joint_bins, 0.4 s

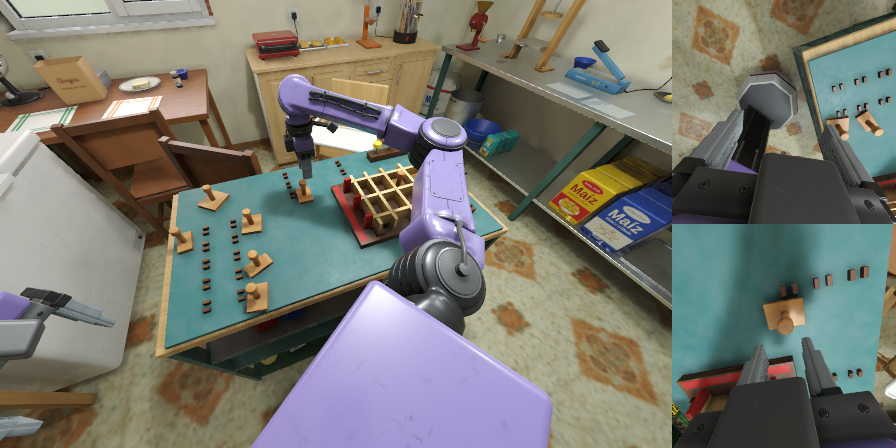R joints 108 72 79 89 -44 -119 1, 510 -443 126, -1 0 -100, 83 -56 -1, 42. L joints 159 33 52 116 -9 -95 116, 370 111 250, 0 0 -100, 48 -88 0, 94. Torso joints 671. Base. Head -52 52. Camera 97 -60 560, 38 -49 -78, -79 -61 0

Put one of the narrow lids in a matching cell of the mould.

129 126 126 126 128 129 129 115 128 128 128 128 128 128 128 255 128 128 128 128 128 128
